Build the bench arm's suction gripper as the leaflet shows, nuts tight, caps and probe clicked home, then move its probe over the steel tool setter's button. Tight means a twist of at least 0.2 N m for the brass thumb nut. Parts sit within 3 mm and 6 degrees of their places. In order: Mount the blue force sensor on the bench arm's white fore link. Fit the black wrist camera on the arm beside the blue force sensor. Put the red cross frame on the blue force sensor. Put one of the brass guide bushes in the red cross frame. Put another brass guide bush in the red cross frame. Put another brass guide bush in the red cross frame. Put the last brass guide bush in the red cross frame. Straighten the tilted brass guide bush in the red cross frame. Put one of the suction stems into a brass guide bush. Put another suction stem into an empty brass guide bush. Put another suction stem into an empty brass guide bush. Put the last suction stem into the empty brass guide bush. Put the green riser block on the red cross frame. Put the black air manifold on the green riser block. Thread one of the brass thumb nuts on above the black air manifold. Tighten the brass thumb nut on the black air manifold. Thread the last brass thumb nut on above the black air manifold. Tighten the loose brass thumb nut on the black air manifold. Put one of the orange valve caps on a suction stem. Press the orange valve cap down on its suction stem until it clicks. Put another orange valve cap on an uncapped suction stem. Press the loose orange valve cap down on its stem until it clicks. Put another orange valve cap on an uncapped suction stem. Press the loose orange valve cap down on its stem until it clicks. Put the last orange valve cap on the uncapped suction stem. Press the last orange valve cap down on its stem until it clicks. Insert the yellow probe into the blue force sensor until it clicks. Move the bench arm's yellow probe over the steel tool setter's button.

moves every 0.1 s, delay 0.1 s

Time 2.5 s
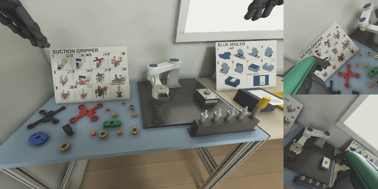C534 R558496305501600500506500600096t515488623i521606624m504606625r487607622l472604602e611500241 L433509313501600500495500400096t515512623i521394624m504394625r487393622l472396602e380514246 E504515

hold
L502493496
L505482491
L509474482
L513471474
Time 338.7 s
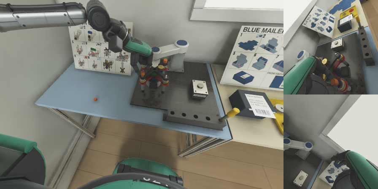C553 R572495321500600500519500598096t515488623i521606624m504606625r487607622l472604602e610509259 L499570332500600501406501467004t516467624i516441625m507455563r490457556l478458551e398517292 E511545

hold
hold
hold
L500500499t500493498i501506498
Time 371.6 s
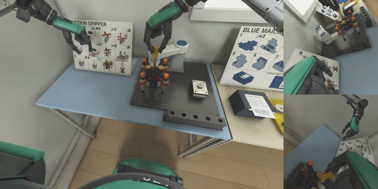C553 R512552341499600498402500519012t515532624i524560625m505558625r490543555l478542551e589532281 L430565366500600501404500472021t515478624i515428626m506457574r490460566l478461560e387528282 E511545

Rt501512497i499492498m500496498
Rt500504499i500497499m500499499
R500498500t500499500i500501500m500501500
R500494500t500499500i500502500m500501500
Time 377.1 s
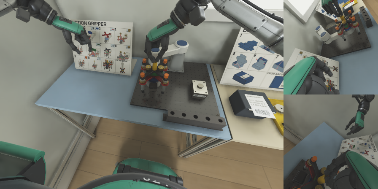C553 R511562341499600499402499519013t515533624i525561625m506561625r490541562l479540557e590538280 L430565366500600501404500472021t515478624i515428626m506457574r490460566l478461560e387528282 E511545

R500502500t500496500
R500508499r500500502
R500514498
R500514498i500501500
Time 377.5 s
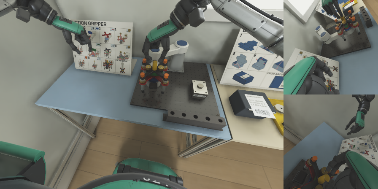C553 R511564341499600499402499519025t515527624i524566626m506567625r490541564l478539559e590539280 L430565366500600501404500472021t515478624i515428626m506457574r490460566l478461560e387528282 E511545

R500510499r500499501
R501505499
Rr500499501
R500500500
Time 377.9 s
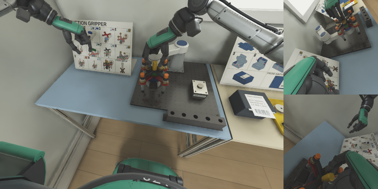C553 R512568341499600499402499519026t515526624i524567626m506567625r490540565l478539559e591541279 L430565366500600501404500472021t515478624i515428626m506457574r490460566l478461560e387528282 E511545

hold
Rt500502500i500497500m500498500
R500499500t500504500i500494500m500495500
Rt500504500
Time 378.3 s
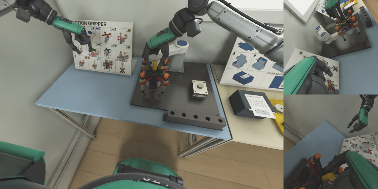C553 R511568341499600499402499519024t515527624i524566626m506566625r490540566l478539559e591541280 L430565366500600501404500472021t515478624i515428626m506457574r490460566l478461560e387528282 E511545

Rt500504500i500494500m500495500
Rt500504500i500494500m500495500
Rt500499500i500494500m500495500
Rt500501500i500497500m500499500
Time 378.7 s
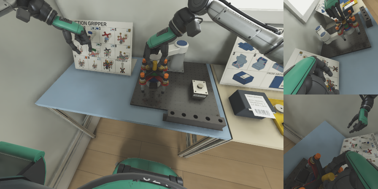C553 R511568341499600499402499519015t515530625i524559626m506561626r490540566l478539559e591541280 L430565366500600501404500472021t515478624i515428626m506457574r490460566l478461560e387528282 E511545

R500499500t500507498i499497498m500498498
Rt501514496i499496498m500497498r500500497l501500498
R501498500t501517495i499494497m500494497
R500497500t501513496i499495498m500495498r500500497l501501497
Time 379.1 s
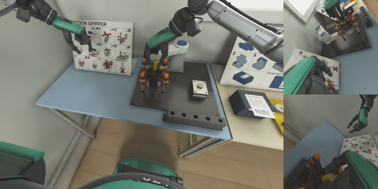C553 R511568341499600499402499519013t515531624i524558625m506560625r490540564l479539558e591541280 L430565366500600501404500472021t515478624i515428626m506457574r490460566l478461560e387528282 E511545

Ri499493498m500494498r500500497
Rt501514496r500500497l500500498
R500497499m499493497r500500497l500500498
Rr500500497l500500498
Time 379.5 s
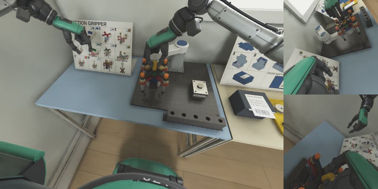C553 R511568341499600499402499519012t516532624i524558626m506561625r490540561l479540556e591540280 L430565366500600501404500472021t515478624i515428626m506457574r490460566l478461560e387528282 E511545

R501498499l500501498
R505499497500499500500m500493497r500501498l500501498
R512501494
R520502490500498500500t501512496i498493497r500501498l500501498
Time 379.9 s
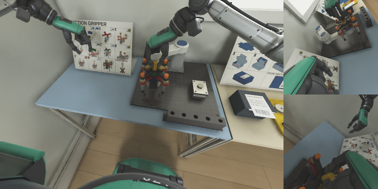C553 R513568340499600499402499518011t516533624i525558626m506561626r490541558l478541553e593541278 L430565366500600501404500472021t515478624i515428626m506457574r490460566l478461560e387528282 E511545

R528501488500497500500e521500486
R537501487500497500500i498492497m500491496r499501499
R543501488500497499500
R546501490499497499500
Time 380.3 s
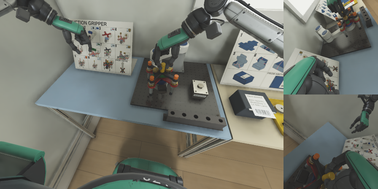C553 R524568336498600500401498514011t514534624i525558625m506563626r490541556l478542551e602541271 L430565366500600501404500472021t515478624i515428626m506457574r490460566l478461560e387528282 E511545

R546501493499496500500t503510497m500489496r500502499
R545502497499496500500
R543502500499497499500e512497487
R541502502499497499500
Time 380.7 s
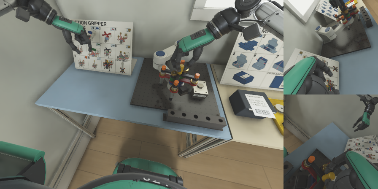C553 R540568333498600500400498509011t514534624i525557625m507563626r490543556l478542551e607542266 L430565366500600501404500472021t515478624i515428626m506457574r490460566l478461560e387528282 E511545

R538501504500497499500t505510497m499488495
R535502505500497499500
R532502507500498499500
R529501508499498499500
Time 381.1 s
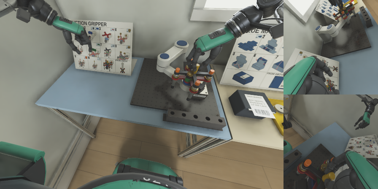C553 R557568335498600500400498503010t516534624i524556625m507563626r490543556l478542551e611542262 L430565366500600501404500472021t515478624i515428626m506457574r490460566l478461560e387528282 E511545

R526501508499498499500i498496499
R522501508500498499500
R520501508
R518501507500499499500t499510497m499488495
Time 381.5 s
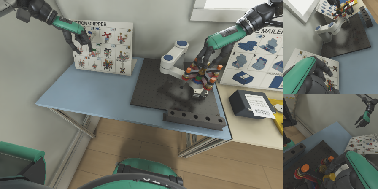C553 R566568338499600500400499500008t518536623i523554625m507562626r490543556l478542551e610541264 L430565366500600501404500472021t515478624i515428626m506457574r490460566l478461560e387528282 E511545

R516501507t498508498i500498499
R513501506500499500500i500499499
R510501506500499500500t498508497 L500500500
R507501504
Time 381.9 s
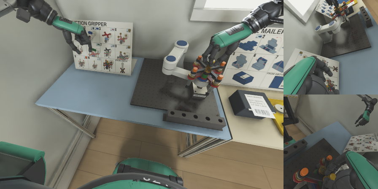C553 R571568340499600500400499499007t518536624i523553624m507562626r490543556l478542551e609540265 L430565366500600501404500472021t515478624i515428626m506457574r490460566l478461560e387528282 E511545

hold
Rt498508497i500501500
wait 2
R504501499
R507502498
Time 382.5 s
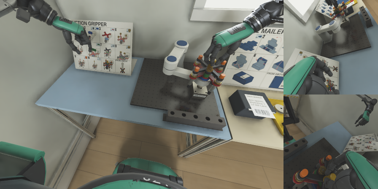C553 R572568341499600500400499498007t517536623i523554624m507563626r490543556l478542551e608540266 L430565366500600501404500472021t515478624i515428626m506457574r490460566l478461560e387528282 E511545

R508502498t498507498i500497499
R508502497
R507502497
R505502497
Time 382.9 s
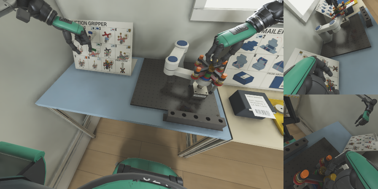C553 R575568340498600500400498498006t515536623i523551623m506563626r490543556l478542551e609540264 L430566366500600501404500472021t515478624i515428626m506457574r490460566l478461560e387528282 E511545

Rm499488494
Ri499499500m499488494
Rt501507498m500494498
hold
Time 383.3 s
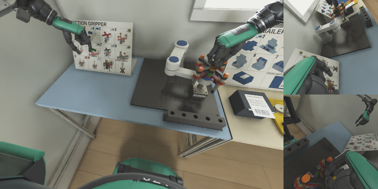C553 R575568340499600500400499498000t515541622i523551623m506557623r490543556l478542551e609540264 L430565366500600501404500472021t515478624i515428626m506457574r490460566l478461560e387528282 E511545

Ri500498500
Ri500497499
Rt500501499i501500500m499498499r500499501l500499501
R501502499t500491502i501509501m500505501r500498504
R501501499t499484502i501516501m500511501r500497508l501498505e502496498
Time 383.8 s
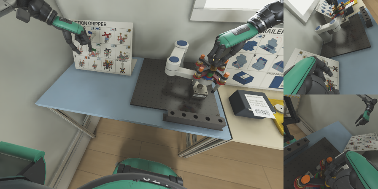C553 R575568340499600500400499498000t516541622i524554624m506558624r490542557l478541552e609540264 L430566366500600501404500472021t515478624i515428626m506457574r490460566l478461560e387528282 E511545

R501500500t499483502i500515501m500512501r500499505l501498507e501496500
Rr500500503
Rt500495501r500500502l500500504
Rl500500502
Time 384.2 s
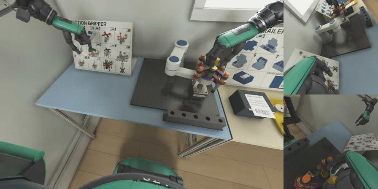C553 R575568340499600500400499498029t515525624i524569625m506569625r490541563l479539558e609539264 L430565366500600501404500472021t515478624i515428626m506457574r490460566l478461560e387528282 E511545

R500499499r500500502
Rr500500502
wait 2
R501498508499500500500t500506500i500497500m500496500
R502497515i500496500
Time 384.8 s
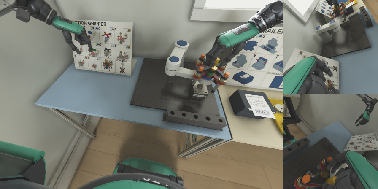C553 R575568340499600500400499498030t515524625i524569625m506570625r490540566l478539560e609539265 L430565366500600501404500472021t515478624i515428626m506457574r490460566l478461560e387528282 E511545

R501498512499500499500t500506500i500496500m500496500
R501500504t500505500i500496500m500495500
R500500500t500505500i500496500
Rt500500499i500496500m500495500
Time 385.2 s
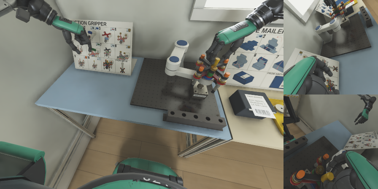C553 R576568344499600498400499498019t515530625i524564625m506565625r490540566l478539560e606538268 L430565366500600501404500472021t515478624i515428626m506457574r490460566l478461560e387528282 E511545

Ri500496500m500495500
R500501500t500503499i500500499m500500499
Rt501510498i500499499m500499499r500500499l500500499
Rt501516496i499497499m500498498r500500497l501500497
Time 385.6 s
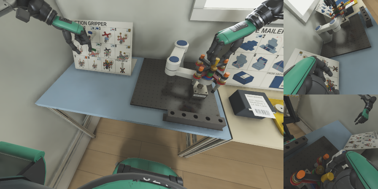C553 R576568344499600498400499498015t515531624i524561625m506561625r490540566l478539560e606538268 L430565366500600501404500472021t515478624i515428626m506457574r490460566l478461560e387528282 E511545

Rt501516496i499494499m500494498
Rt501514496i499493498r500500497l501501497
Rt501513496m500493497r500500497l501500497
R498500499l501500498
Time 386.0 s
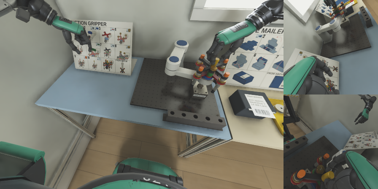C553 R576568344499600498400499498012t515535624i524562625m506562625r490540563l479539557e606538268 L429565366500600501404500472021t515478624i515428626m506457574r490460566l478461560e387528282 E511545

R497500497r500500497l500500498
R496500496
R495500496t502514496r500501497l500500498
R496500496
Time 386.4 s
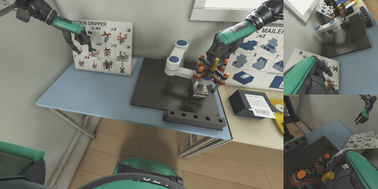C553 R575568343500600499400500499012t515534624i524561625m506561625r490540559l479540554e606538267 L429565366500600501404500472021t515478624i515428626m506457574r490460566l478461560e387528282 E511545

R497500497l500501498
Rr499501498
hold
hold
R498500498r500502499l500501499
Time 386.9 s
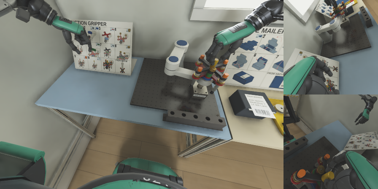C553 R574568343500600499400500499012t515534624i524561625m506561625r490542556l478541552e607538267 L429565366500600501404500472021t515478624i515428626m506457574r490460566l478461560e387528282 E511545

R498500497
hold
hold
R499500498
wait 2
Rt501507498i499497499m500497499
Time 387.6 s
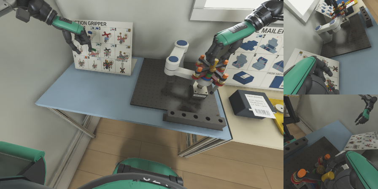C553 R574568342500600499400500499013t515533624i524561625m506561625r490543556l478542551e607539267 L429565366500600501404500472021t515478624i515428626m506457574r490460566l478461560e387528282 E511545

R499501498t499500500i500499500m500499500
R499500498t500499500i500501500m500501500
R499498498t500499500i500502500m500502500
R500490499t501499500i500503500m500503500
R500480500t501498500i500504500m500503500
R499468499t500491499i500509500m500508500r500498504l500499503
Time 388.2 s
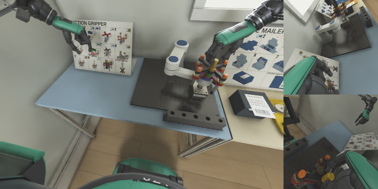C553 R574565342500600498400499498018t515531625i524563625m506564625r490543556l478542551e607537267 L429565366500600501404500472021t515478624i515428626m506457574r490460566l478461560e387528282 E511545

R498459497t500486499i500514500m500513500
R495453492t500486500i500513501m500513501r500498507l501498506e499479501
R491452486m500508500r500500504
R486458477500500501500i500503500r500500504l500500503
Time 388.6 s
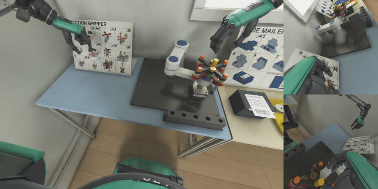C553 R573548340500600499400500498046t515517624i524578625m506577625r490541561l478540556e606530268 L430566366500600501404500472021t515478624i515428626m506457574r490460566l478461560e387528282 E511545

R483467471m500501500r500500502l500500502
R482477470r500500502
R483485473r500500502
R487495478l501500501
